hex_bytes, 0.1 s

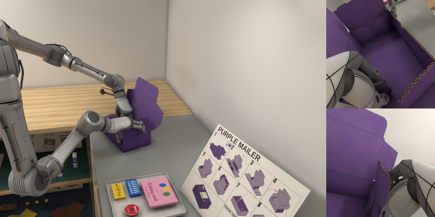R -127 730 1271, 31 85 42, 87 -43 22, 103, tips 9 -10 133, 24 108 136, 6 110 135, -11 111 131. L -195 800 1476, -14 99 0, -66 -9 75, 0, tips 17 -39 134, 25 -52 134, 6 -54 133, -11 -56 130. Base. Camera 817, 1 43 91, 100 -3 0

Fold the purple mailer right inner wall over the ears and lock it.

8207FB81382C7DB7C706D7F78178028017F48038017E18017FF7DA801800800800800800800FFF800800800800800800800800800800800800800800800
